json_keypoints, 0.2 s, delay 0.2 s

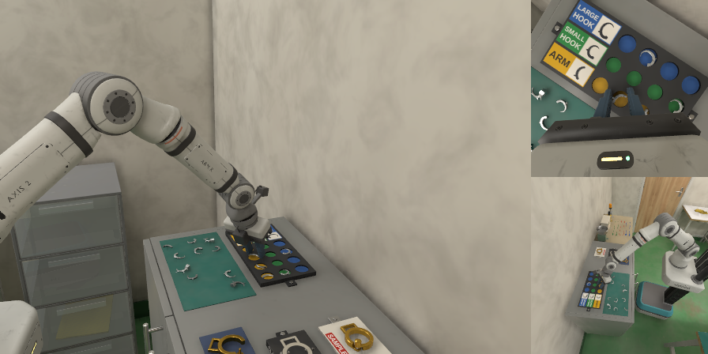R 638 403 25, 27 31 -91, 75 -66 0, 27. Base. Camera 449 -590 599, 20 92 -34, 98 -20 2
{"arm": {"points": [605.5, 365.8, 134.6, 620.3, 418.3, 25.1, 655.7, 386.9, 25.0]}, "base": [0.0, 0.0, 0.000]}

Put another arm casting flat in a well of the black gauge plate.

{"arm": {"points": [605.8, 365.3, 134.3, 615.0, 422.8, 24.8, 661.6, 381.4, 24.7]}}
